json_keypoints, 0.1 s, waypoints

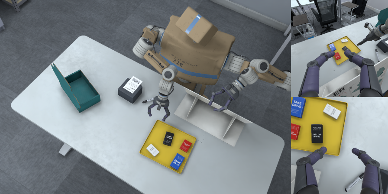R 487 -41 118, 37 2 -93, 7 -100 1, 66, tips 0 -42 146, 0 41 146. L 415 229 332, 68 -46 -57, -55 -84 1, 25, tips 0 21 146, 0 -20 146. Base. Camera 1260 134 1602, -50 -17 -85, -40 92 5
{"right": {"points": [441.9, -43.1, 229.1, 483.9, 2.3, 117.6, 489.6, -83.9, 118.1], "thumb": [0.0, -42.1, 146.1], "index": [0.0, 40.9, 146.3]}, "left": {"points": [333.1, 283.7, 400.3, 403.0, 210.4, 332.2, 427.5, 247.7, 331.9], "thumb": [0.0, 20.9, 146.0], "index": [0.0, -20.3, 146.2]}, "base": [0.0, 0.0, 0.000]}

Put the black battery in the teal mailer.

{"right": {"points": [442.9, -44.9, 228.3, 484.9, 0.9, 116.9, 490.7, -85.5, 117.2], "thumb": [0.0, -41.8, 146.1], "index": [0.0, 41.0, 146.3]}, "left": {"points": [334.5, 281.8, 400.3, 404.1, 208.4, 331.9, 428.9, 246.2, 331.6], "thumb": [0.0, 21.7, 146.1], "index": [0.0, -20.4, 146.2]}, "base": [-3.7, 13.2, 0.031]}
